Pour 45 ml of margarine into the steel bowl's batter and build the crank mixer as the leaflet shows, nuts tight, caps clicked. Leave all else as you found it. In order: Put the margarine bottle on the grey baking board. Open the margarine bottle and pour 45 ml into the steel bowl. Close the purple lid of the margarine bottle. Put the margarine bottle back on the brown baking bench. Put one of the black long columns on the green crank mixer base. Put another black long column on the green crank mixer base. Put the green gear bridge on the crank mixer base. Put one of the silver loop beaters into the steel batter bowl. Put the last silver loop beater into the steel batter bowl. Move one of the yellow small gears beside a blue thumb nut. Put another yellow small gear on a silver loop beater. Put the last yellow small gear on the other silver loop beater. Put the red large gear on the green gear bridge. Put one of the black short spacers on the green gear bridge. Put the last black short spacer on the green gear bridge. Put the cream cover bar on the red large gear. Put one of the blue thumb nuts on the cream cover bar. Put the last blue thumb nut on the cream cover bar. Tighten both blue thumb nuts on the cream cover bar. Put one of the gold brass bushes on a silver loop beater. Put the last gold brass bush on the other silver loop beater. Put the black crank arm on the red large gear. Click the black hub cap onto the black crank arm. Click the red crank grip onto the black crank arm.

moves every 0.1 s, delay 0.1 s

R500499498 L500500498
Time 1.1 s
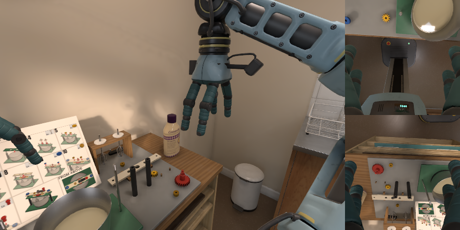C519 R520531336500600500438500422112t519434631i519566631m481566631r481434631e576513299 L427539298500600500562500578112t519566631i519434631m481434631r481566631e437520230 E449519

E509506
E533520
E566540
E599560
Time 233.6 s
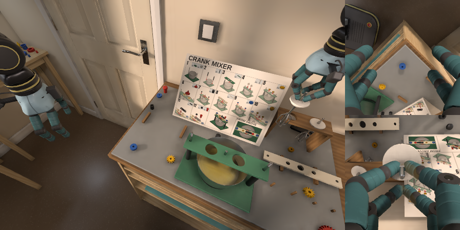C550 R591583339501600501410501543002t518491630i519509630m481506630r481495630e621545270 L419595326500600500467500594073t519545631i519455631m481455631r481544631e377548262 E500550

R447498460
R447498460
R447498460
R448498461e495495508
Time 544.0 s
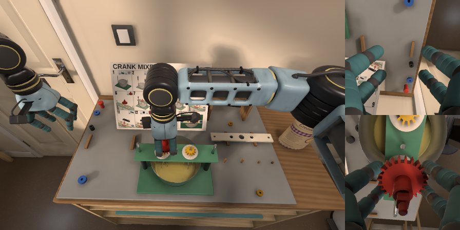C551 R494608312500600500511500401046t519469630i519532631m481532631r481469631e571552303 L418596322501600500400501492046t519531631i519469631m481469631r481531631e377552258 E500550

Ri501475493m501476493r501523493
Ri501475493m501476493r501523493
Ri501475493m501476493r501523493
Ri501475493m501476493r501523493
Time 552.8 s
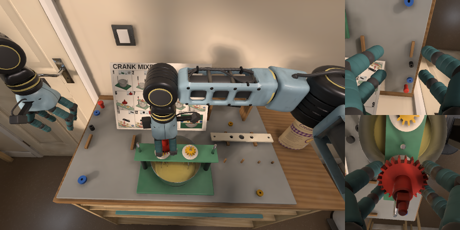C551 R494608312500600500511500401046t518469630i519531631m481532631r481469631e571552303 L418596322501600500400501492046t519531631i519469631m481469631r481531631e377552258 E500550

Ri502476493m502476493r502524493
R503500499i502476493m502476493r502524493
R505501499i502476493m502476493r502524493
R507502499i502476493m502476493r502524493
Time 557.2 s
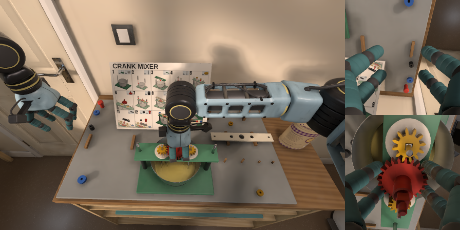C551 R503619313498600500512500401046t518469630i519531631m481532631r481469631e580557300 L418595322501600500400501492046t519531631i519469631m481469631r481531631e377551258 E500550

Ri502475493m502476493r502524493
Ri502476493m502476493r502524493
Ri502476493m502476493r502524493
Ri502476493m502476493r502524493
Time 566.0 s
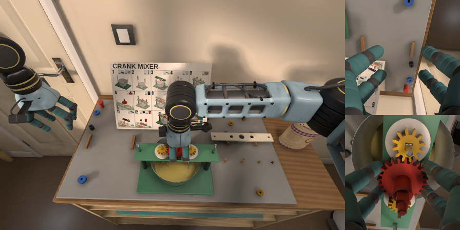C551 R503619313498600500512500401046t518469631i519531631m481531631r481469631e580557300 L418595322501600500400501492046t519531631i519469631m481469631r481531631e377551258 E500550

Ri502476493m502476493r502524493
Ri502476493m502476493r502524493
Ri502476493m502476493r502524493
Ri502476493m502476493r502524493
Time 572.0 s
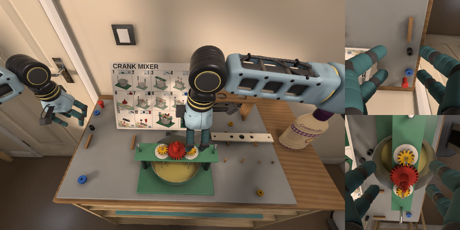C551 R523599315498600500501500400065t518459631i519541631m481541631r481459631e597549292 L411619344500599513400501498039t519528631i519473631m481472631r481528631e381557266 E500550

R560496505500510499500 L492524522506502501500
R561496505500510499500 L492524522506501501500
R561496505500510499500 L493525522505501501500
R561496505499510499500 L493524523505501500500
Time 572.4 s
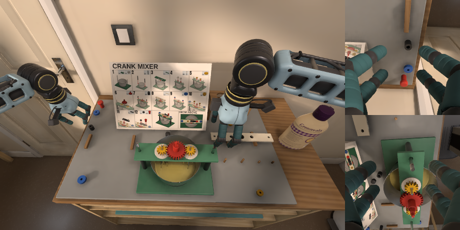C551 R541598317498600501490501401065t518459631i519541631m481541631r481459631e611549279 L408626351500598518400500500039t519528631i519473631m481472631r481528631e383560271 E500550

R561497506499510499500 L493525521505502500500
R561497506499511499500 L494526519
R560496505500511498500 L496527516503501501500
R559496504500510498500 L497526511
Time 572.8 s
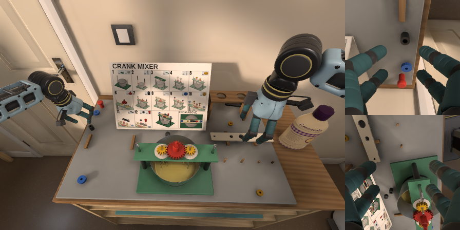C551 R565596320499600500476500403065t518459631i519541631m481541631r481459631e620550266 L405637360500597522400500502039t519528631i519472631m481472631r481528631e387564275 E500550

R554496504500509498500 L499523507502500500500
R545497503500507499500 L500519504e508505509
R533498502500505499500 L500514503e507504508
R519499501500503499500
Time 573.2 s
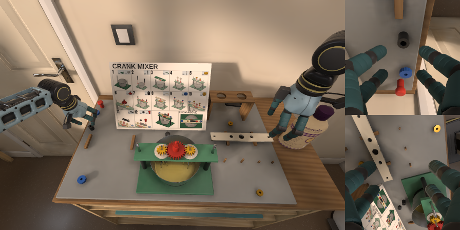C551 R581595321499600500467500406065t518459631i519541631m481541631r481459631e624551258 L405645363501597524400500502039t519528631i519472631m481472631r481528631e389567278 E500550

hold
hold
hold
hold
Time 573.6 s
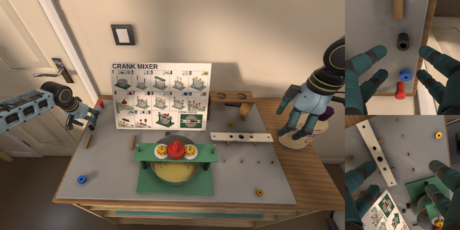C551 R583595322500600500466500406065t518459631i519541631m481541631r481459631e624551257 L404646363500597524400500502039t519528631i519472631m481472631r481528631e389567278 E500550

hold
L501499499
R499499499
L501499499
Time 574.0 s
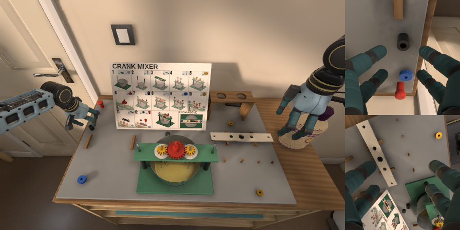C551 R583595322500600500466500406065t518459631i519541631m481541631r481459631e624551257 L405645363500597524400500502039t519528631i519472631m481472631r481528631e390567278 E500550

hold
hold
hold
hold
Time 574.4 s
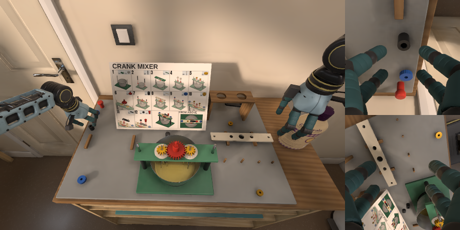C551 R583595322500600500466500406065t518459631i519541631m481541631r481459631e624551257 L405645363500597524400500502039t519528631i519472631m481472631r481528631e390567278 E500550

hold
hold
hold
hold
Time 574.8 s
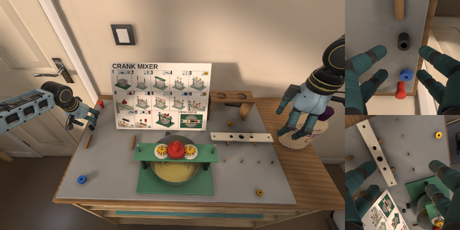C551 R583595322500600500466500406065t518459631i519541631m481541631r481459631e624551257 L405645363500597524400500502039t519528631i519472631m481472631r481528631e390567278 E500550

hold
hold
hold
hold
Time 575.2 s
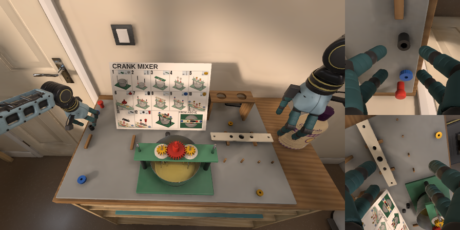C551 R583595322500600500466500406065t518459631i519541631m481541631r481459631e624551257 L405645363500597524400500502039t519528631i519472631m481472631r481528631e390567278 E500550

hold
hold
hold
hold
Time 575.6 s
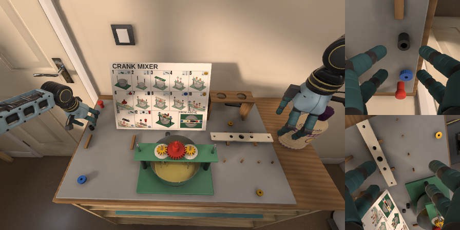C551 R583595322500600500466500406065t518459631i519541631m481541631r481459631e624551257 L405645363500597524400500502039t519528631i519472631m481472631r481528631e390567278 E500550

hold
hold
hold
hold
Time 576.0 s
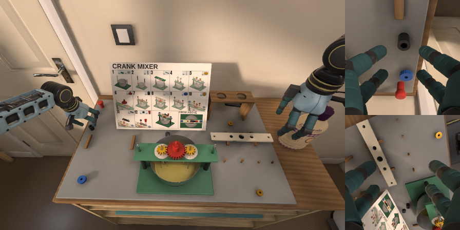C551 R583595322500600500466500406065t518459631i519541631m481541631r481459631e624551257 L405645363500597524400500502039t519528631i519472631m481472631r481528631e390567278 E500550

hold
hold
hold
L500509502
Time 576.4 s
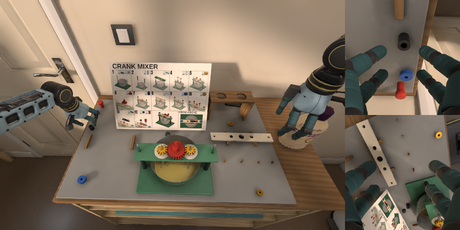C551 R583595322500600500466500406065t518459631i519541631m481541631r481459631e624551257 L405645363500597524400500502039t519528631i519472631m481472631r481528631e390567278 E500550

L499519504
L499524506
L499522505
L500514503
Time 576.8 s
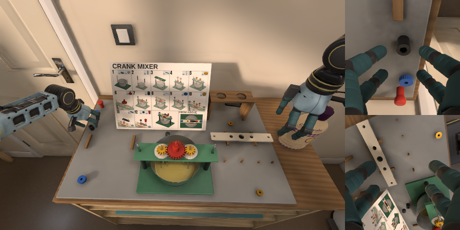C551 R583595322500600500466500406065t518459631i519541631m481541631r481459631e624551257 L405652365501597524400500502039t519528631i519472631m481472631r481528631e393571281 E500550

L500506500
hold
hold
hold
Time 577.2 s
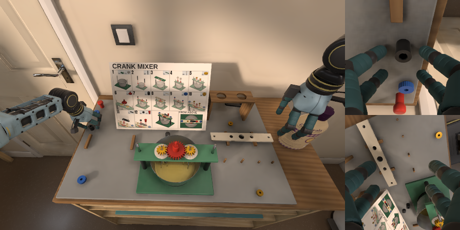C551 R583595321500600500466500406065t518459631i519541631m481541631r481459631e624551257 L405654365500597524400500502039t519528631i519472631m481472631r481528631e394572282 E500550

R499500499
hold
hold
hold
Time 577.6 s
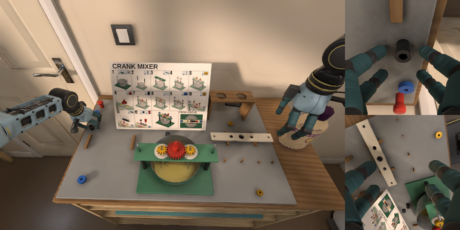C551 R583595322500600500466500406065t518459631i519541631m481541631r481459631e624551257 L405654365500597524400500502039t519528631i519472631m481472631r481528631e394572282 E500550

hold
hold
hold
hold
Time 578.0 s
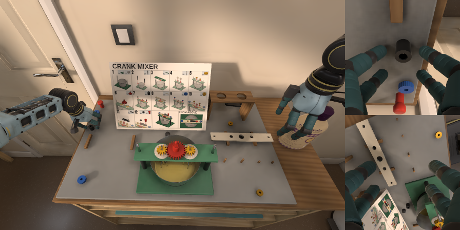C551 R583595322500600500466500406065t518459631i519541631m481541631r481459631e624551257 L405654365500597524400500502039t519528631i519472631m481472631r481528631e394572282 E500550

hold
hold
hold
hold
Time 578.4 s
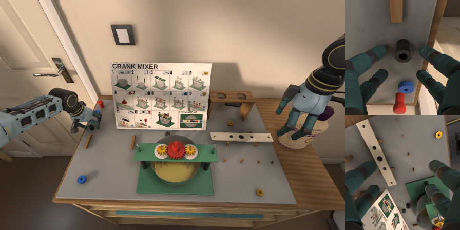C551 R583595322500600500466500406065t518459631i519541631m481541631r481459631e624551257 L405654365500597524400500502039t519528631i519472631m481472631r481528631e394572282 E500550

hold
hold
hold
hold
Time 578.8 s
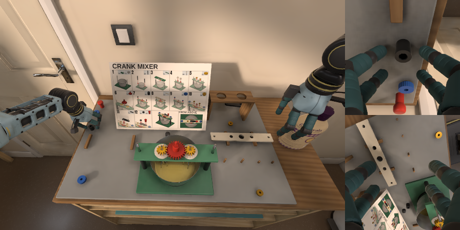C551 R583595322500600500466500406065t518459631i519541631m481541631r481459631e624551257 L405654365500597524400500502039t519528631i519472631m481472631r481528631e394572282 E500550

hold
hold
Lt500497500i500502500m500503500r500498500
Lt500488500i500512500m500512500r500488500
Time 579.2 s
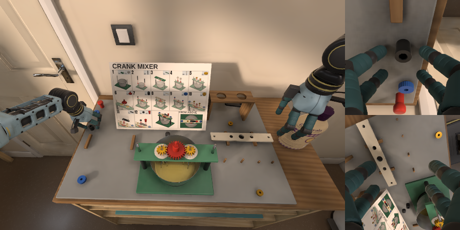C551 R583595322500600500466500406065t518459631i519541631m481541631r481459631e624551257 L405654365500597524400500502039t519528631i519473631m481472631r481528631e394572282 E500550

Lt500488500m500512500
Lt500488500i500512500m500513500r500488500
Lt500494500i500505500m500506500r500495500
Lt500499500i500500499m500505500r500495500
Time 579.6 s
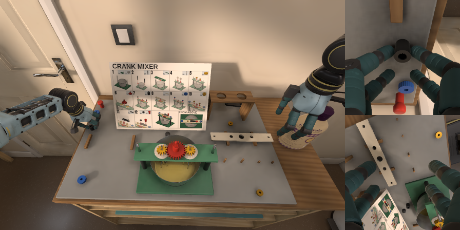C551 R583595322500600500466500406065t518459631i519541631m481541631r481459631e624551257 L405654365500597524400500502016t519515632i519483632m481485631r481515631e394572282 E500550

Lt500496498i500506498m500505498r500496499
Lt500491496i500514495m500511495r500489496
Lt500487494i500521491m500517491r500484492
L500489496t500487495i500521491r500486493
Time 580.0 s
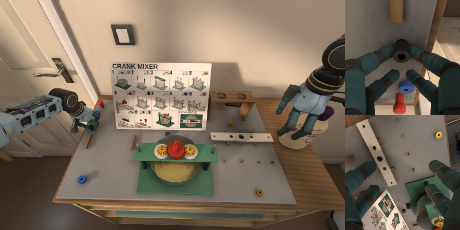C551 R583595322500600500466500406065t518459631i519541631m481541631r481459631e624551257 L405654365500597524400500502014t519514631i519484631m481493629r481508629e394572282 E500550

L500475493t500487495i500521491
L507462487m500510495
L517456481
L529458475
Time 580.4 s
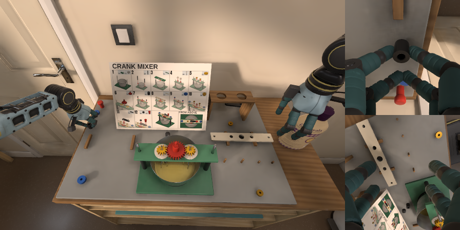C551 R583595321500600500466500406065t518459631i519541631m481541631r481459631e624551257 L406645363500597524400500502013t519513630i519484631m481495627r481506628e389567277 E500550

L538463471e487483488
L544467470
L547469469
L547470469
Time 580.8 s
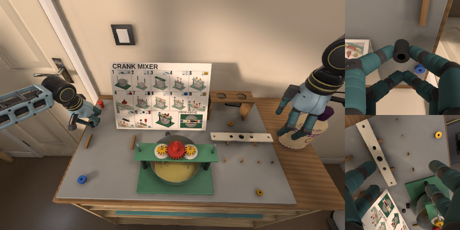C551 R583595322500600500466500406065t518459631i519541631m481541631r481459631e624551258 L422631352500597525400500502013t519513630i519484631m481495627r481506628e384561273 E500550

L547470468
L547470468
L547470468
L547470469
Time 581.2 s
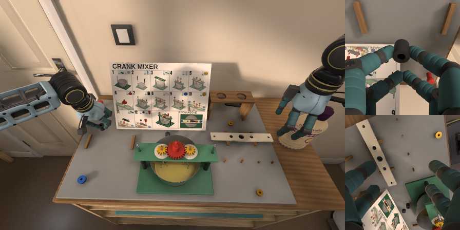C551 R583595322500600500466500406065t518459631i519541631m481541631r481459631e624551258 L438620341500597525400500502013t519513630i519484631m481495627r481506628e384559273 E500550

L547470469e510492515
L547470469e514491519
L547470469500501500500e516490521
L547470469
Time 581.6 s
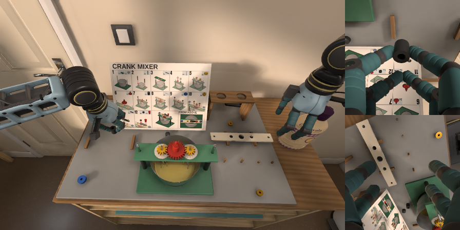C551 R583595322500600500466500406065t518459631i519541631m481541631r481459631e624551258 L453611332500597525400500502013t519513630i519484631m481495627r481506628e388556279 E500550

L546471469
L540475472
L532479478
L521486485
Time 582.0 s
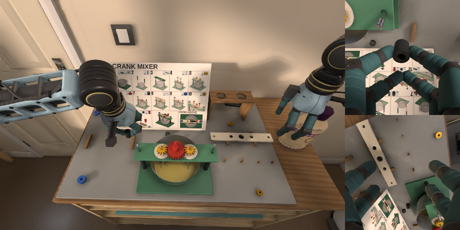C551 R583595322500600500466500406065t518459631i519541631m481541631r481459631e623551258 L470600321500597525400499502013t519513630i519484631m481495627r481506628e396553287 E500550

hold
hold
hold
hold
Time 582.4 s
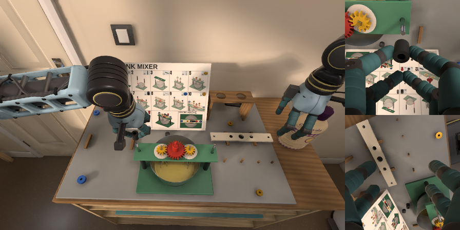C551 R583595322500600500466500406065t518459631i519541631m481541631r481459631e623551258 L472599319500597525400499502013t519513630i519484631m481495627r481506628e398553289 E500550

hold
hold
L499500499
Lt500488495i500522490
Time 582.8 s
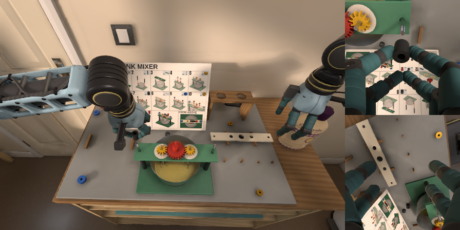C551 R583595322500600500466500406065t518459631i519541631m481541631r481459631e623551258 L472599319500597525400500502013t519513630i519484631m481495627r481506628e398553289 E500550

hold
hold
hold
hold
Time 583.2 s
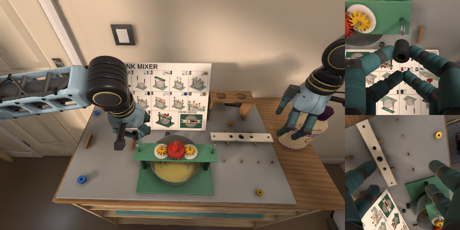C551 R583595322500600500466500406065t518459631i519541631m481541631r481459631e623551258 L472599319500597525400500502013t519513630i519484631m481495627r481506628e398553289 E500550

hold
hold
hold
hold
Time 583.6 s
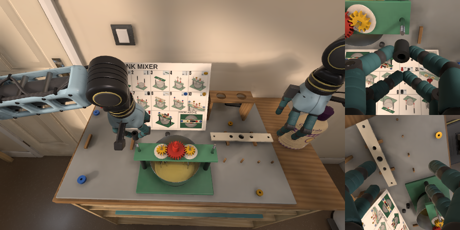C551 R583595322500600500466500406065t518459631i519541631m481541631r481459631e623551258 L472599319500597525400500502013t519513630i519484631m481495627r481506628e398553289 E500550

hold
hold
hold
hold
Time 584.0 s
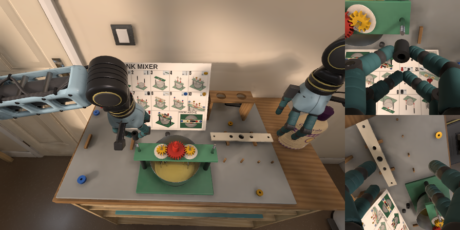C551 R583595322500600500466500406065t518459631i519541631m481541631r481459631e623551258 L472599319500597525400500502013t519513630i519484631m481495627r481506628e398553289 E500550

hold
hold
hold
hold
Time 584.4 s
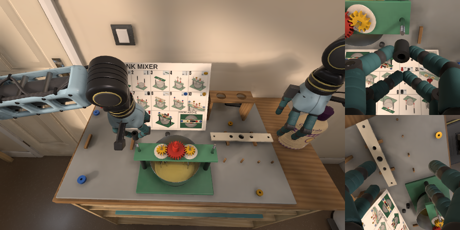C551 R583595322500600500466500406065t518459631i519541631m481541631r481459631e623551258 L472599319500597525400500502013t519513630i519484631m481495627r481506628e398553289 E500550

hold
hold
hold
hold
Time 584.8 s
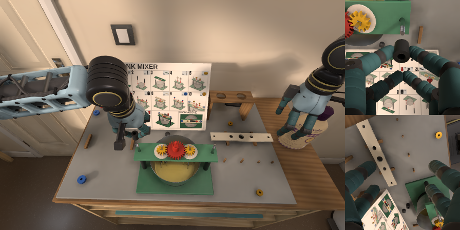C551 R583595322500600500466500406065t518459631i519541631m481541631r481459631e623551258 L472599319500597525400500502013t519513630i519484631m481495627r481506628e398553289 E500550

hold
hold
hold
hold
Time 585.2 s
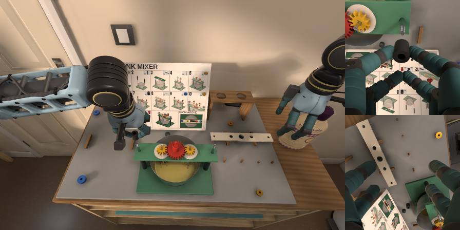C551 R583595322500600500466500406065t518459631i519541631m481541631r481459631e623551258 L472599319500597525400500502013t519513630i519484631m481495627r481506628e398553289 E500550

hold
hold
hold
hold
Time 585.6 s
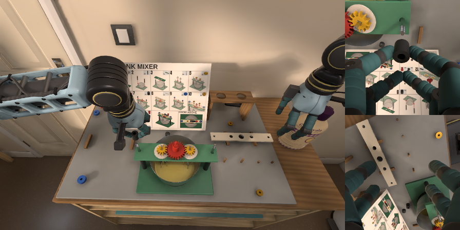C551 R583595322500600500466500406065t518459631i519541631m481541631r481459631e623551258 L472599319500597525400500502013t519513630i519484631m481495627r481506628e398553289 E500550

hold
hold
hold
Lt500489496
